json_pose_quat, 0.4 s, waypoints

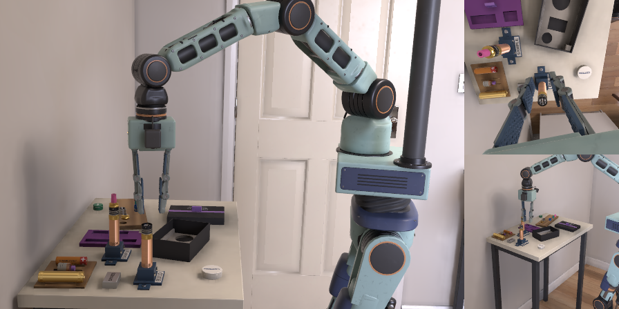R 483 432 149, 0 0 -100, -92 -40 0, 31. Base. Camera 104 1507 498, 18 -96 -21, -98 -20 3
{"arm": {"position": [0.483, 0.432, 0.149], "rotation": [0.000, 0.836, -0.549, -0.002], "gripper": 0.031}, "base": [0.000, 0.000, 0.000]}

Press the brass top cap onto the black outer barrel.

{"arm": {"position": [0.541, 0.298, 0.120], "rotation": [0.001, 0.938, -0.347, 0.000]}}
